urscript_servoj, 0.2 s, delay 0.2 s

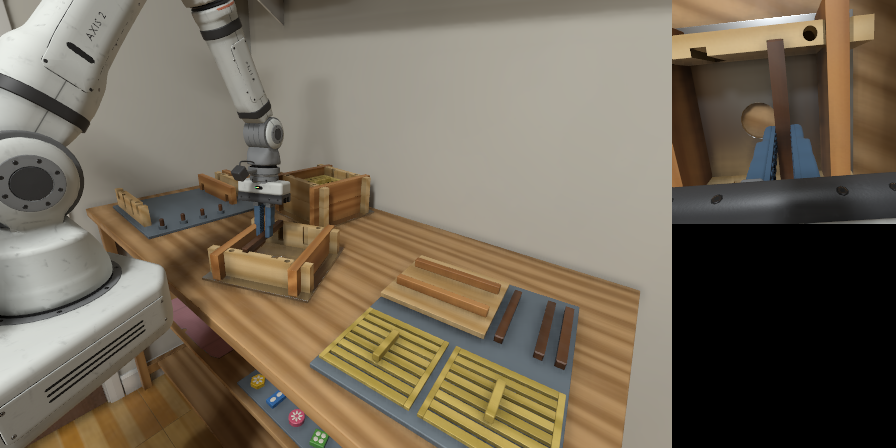R joints 13 31 124 -7 33 -10, 443 -106 80, -15 -3 -99, -4 100 -2, 13. Torso joints 546. Base. Camera -182 -507 413, 87 31 -39, 35 -94 2
servoj([0.2325, 0.5360, 2.1707, -0.1175, 0.5741, -0.1673])
rq_move(225)
set_torso([0.546])
set_base([0.000, 0.000, 0.0000])

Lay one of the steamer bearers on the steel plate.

servoj([0.2485, 0.5502, 2.1632, -0.0783, 0.5747, -0.2205])
rq_move(255)
set_base([0.000, 0.000, 0.0001])
